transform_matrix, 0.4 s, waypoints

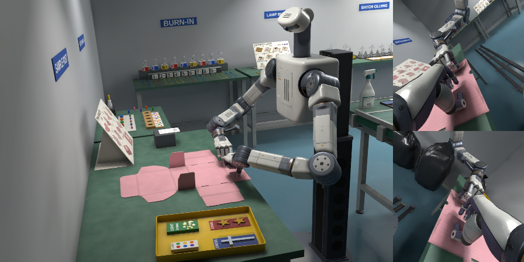R 381 -60 813, 0 36 -93, -1 93 36, 11, tips 17 28 107, 18 65 107, 6 44 75, -10 40 66, -22 39 60. L 381 45 814, 1 -38 -93, -1 93 -38, 11, tips 17 -28 107, 18 -64 107, 6 -43 75, -10 -40 66, -21 -39 60. Base. Camera 815 1592 1544, -16 -94 -31, -98 19 -7
right matrix: -1.000 -0.013 0.000 0.381 -0.012 0.932 0.363 -0.060 -0.005 0.363 -0.932 0.813; gripper: 0.011; thumb: 0.017 0.028 0.107; index: 0.018 0.065 0.107; middle: 0.006 0.044 0.075; ring: -0.010 0.040 0.066; little: -0.022 0.039 0.060
left matrix: -1.000 -0.010 0.014 0.381 -0.015 0.925 -0.379 0.045 -0.009 -0.379 -0.925 0.814; gripper: 0.011; thumb: 0.017 -0.028 0.107; index: 0.018 -0.064 0.107; middle: 0.006 -0.043 0.075; ring: -0.010 -0.040 0.066; little: -0.021 -0.039 0.060
base: 0.000 0.000 0.000

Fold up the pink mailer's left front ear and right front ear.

right matrix: -1.000 -0.014 -0.001 0.381 -0.014 0.976 0.216 -0.091 -0.002 0.216 -0.976 0.855; gripper: 0.010; thumb: 0.018 0.029 0.107; middle: 0.007 0.044 0.075
left matrix: -1.000 -0.012 0.006 0.380 -0.013 0.974 -0.225 0.077 -0.004 -0.225 -0.974 0.858; gripper: 0.009; thumb: 0.017 -0.030 0.106
